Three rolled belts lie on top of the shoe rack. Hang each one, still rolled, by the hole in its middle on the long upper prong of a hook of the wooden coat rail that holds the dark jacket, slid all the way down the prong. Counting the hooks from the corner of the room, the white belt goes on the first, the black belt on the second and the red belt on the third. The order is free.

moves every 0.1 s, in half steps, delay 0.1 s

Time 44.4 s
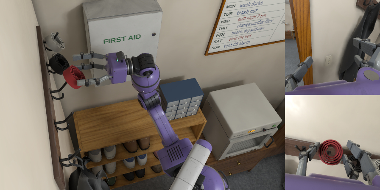C552 R453683413404494471471500596085e523767453 L519778267404507525522465591128e596850221

R469526493500498500500
R471528492
R479528493
R483530492
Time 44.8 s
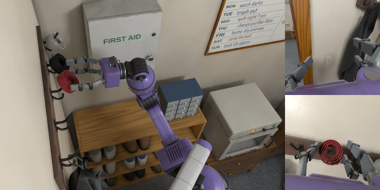C552 R447689412405494471471500596085e521771456 L518778267404507526522465591128e596850221

R487530495
R486532497
R486530497
R489524495e492516510
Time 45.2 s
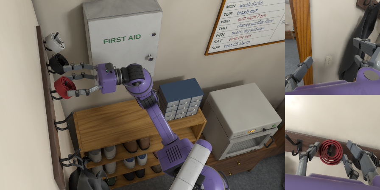C552 R444696411405494471471500596085e520775460 L518778267404507526522465591128e596850221

R495514497
hold
hold
hold
hold
